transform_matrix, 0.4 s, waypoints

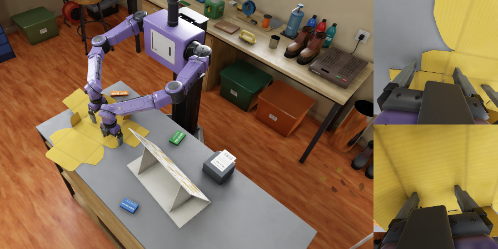R 575 -51 835, 0 0 -100, 98 22 0, 92. L 632 144 848, 1 -4 -100, 22 -97 4, 94. Base. Camera 1099 1035 2065, -51 -42 -75, -69 73 6
right matrix: -0.217 0.976 0.001 0.575 0.976 0.217 0.001 -0.051 0.000 0.002 -1.000 0.835; gripper: 0.092
left matrix: 0.975 0.220 0.009 0.632 0.221 -0.975 -0.038 0.144 0.001 0.039 -0.999 0.848; gripper: 0.094
base: 0.000 0.000 0.000

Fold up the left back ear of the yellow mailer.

right matrix: -0.216 0.976 0.005 0.575 0.976 0.216 0.003 -0.051 0.002 0.006 -1.000 0.821
left matrix: 0.975 0.221 0.006 0.635 0.221 -0.975 -0.038 0.141 -0.002 0.038 -0.999 0.831
